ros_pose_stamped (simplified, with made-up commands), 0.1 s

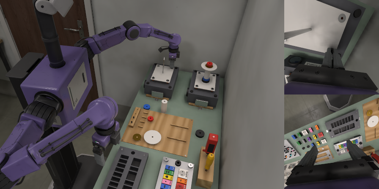R 369 -330 373, 0 0 -100, 29 96 0, 94. L 550 607 133, 2 3 -100, 1 100 3, 8. Base. Camera 565 -805 1092, -12 74 -66, 99 17 1
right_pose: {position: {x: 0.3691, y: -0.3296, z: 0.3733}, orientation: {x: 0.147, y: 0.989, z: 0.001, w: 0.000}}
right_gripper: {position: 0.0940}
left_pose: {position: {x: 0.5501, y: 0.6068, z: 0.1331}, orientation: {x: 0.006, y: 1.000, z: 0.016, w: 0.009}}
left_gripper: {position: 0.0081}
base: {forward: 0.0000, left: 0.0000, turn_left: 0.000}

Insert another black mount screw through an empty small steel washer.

right_pose: {position: {x: 0.3692, y: -0.3295, z: 0.3734}, orientation: {x: 0.147, y: 0.989, z: 0.001, w: 0.000}}
left_pose: {position: {x: 0.5500, y: 0.6067, z: 0.1257}, orientation: {x: 0.006, y: 1.000, z: 0.016, w: 0.010}}
left_gripper: {position: 0.0001}
